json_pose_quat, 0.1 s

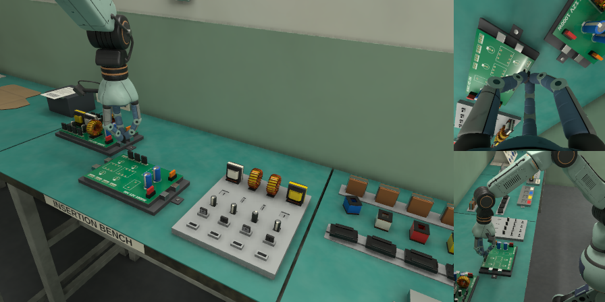R 492 203 77, 1 -1 -100, 100 1 1, 2, tips 0 -12 147, 6 4 146, -6 5 146. Base. Camera -18 -348 432, 79 38 -48, 47 -88 6
{"arm": {"position": [0.492, 0.203, 0.077], "rotation": [0.007, 0.705, 0.709, 0.002], "gripper": 0.002, "thumb": [0.000, -0.012, 0.147], "index": [0.006, 0.004, 0.146], "middle": [-0.006, 0.005, 0.146]}, "base": [0.000, 0.000, 0.000]}

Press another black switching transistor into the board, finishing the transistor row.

{"arm": {"position": [0.493, 0.204, 0.055], "rotation": [0.005, 0.706, 0.708, 0.005], "gripper": 0.000, "thumb": [0.000, -0.001, 0.141], "index": [-0.004, -0.002, 0.140], "middle": [0.004, -0.002, 0.140]}}
